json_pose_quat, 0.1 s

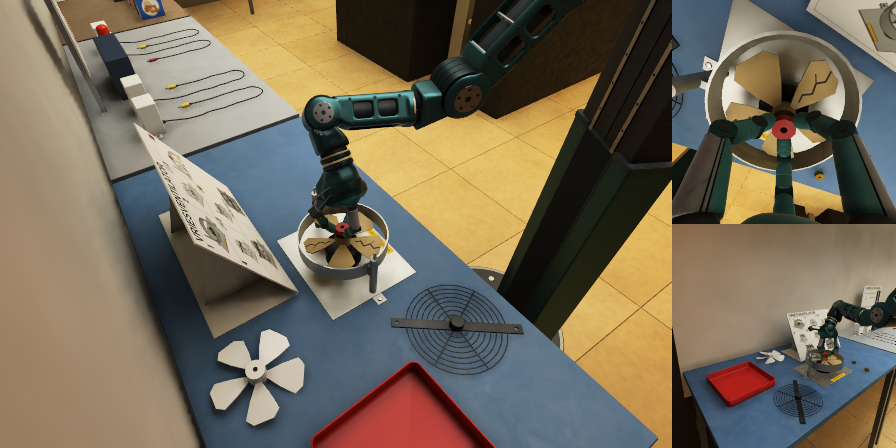R 525 137 102, 1 0 -100, 44 -90 0, 23, tips 0 -20 152, 18 10 152, -17 10 152. Base. Camera 546 717 717, -1 -69 -72, -100 5 -4
{"arm": {"position": [0.525, 0.137, 0.102], "rotation": [0.000, 0.974, 0.227, 0.004], "gripper": 0.023, "thumb": [0.000, -0.020, 0.152], "index": [0.018, 0.010, 0.152], "middle": [-0.017, 0.010, 0.152]}, "base": [0.000, 0.000, 0.000]}

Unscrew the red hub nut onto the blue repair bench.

{"arm": {"position": [0.526, 0.138, 0.103], "rotation": [0.000, 0.961, 0.278, -0.002], "gripper": 0.010, "thumb": [0.000, -0.021, 0.152], "index": [0.019, 0.010, 0.152], "middle": [-0.018, 0.010, 0.152]}}
